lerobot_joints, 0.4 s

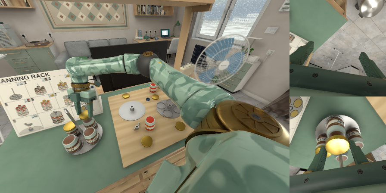R joints 107 29 -100 72 144 -95 -46, 585 -136 126, -14 31 -94, -91 -41 0, 54. L joints 90 64 -36 127 153 -153 120, 443 316 309, 43 -1 -90, -1 100 -1, 110. Torso joints 245. Base. Head -52 39. Camera 160 -67 490, 48 -61 -63, -78 -62 0
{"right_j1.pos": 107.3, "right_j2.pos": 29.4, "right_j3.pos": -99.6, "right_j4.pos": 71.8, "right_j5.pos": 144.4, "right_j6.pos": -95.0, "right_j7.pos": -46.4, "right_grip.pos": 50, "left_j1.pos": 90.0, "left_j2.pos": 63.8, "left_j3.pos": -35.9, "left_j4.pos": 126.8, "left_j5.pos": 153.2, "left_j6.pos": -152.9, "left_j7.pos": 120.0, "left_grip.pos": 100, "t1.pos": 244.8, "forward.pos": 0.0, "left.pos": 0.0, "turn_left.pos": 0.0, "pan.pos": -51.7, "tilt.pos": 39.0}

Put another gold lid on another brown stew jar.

{"right_j1.pos": 107.1, "right_j2.pos": 29.2, "right_j3.pos": -99.4, "right_j4.pos": 72.1, "right_j5.pos": 144.1, "right_j6.pos": -94.9, "right_j7.pos": -46.8, "right_grip.pos": 39, "left_j1.pos": 89.9, "left_j2.pos": 63.8, "left_j3.pos": -35.8, "left_j4.pos": 126.7, "left_j5.pos": 153.2, "left_j6.pos": -152.9, "left_j7.pos": 120.0, "left_grip.pos": 100, "t1.pos": 244.9, "forward.pos": 0.1, "left.pos": 0.0, "turn_left.pos": 0.0, "pan.pos": -51.6, "tilt.pos": 39.0}
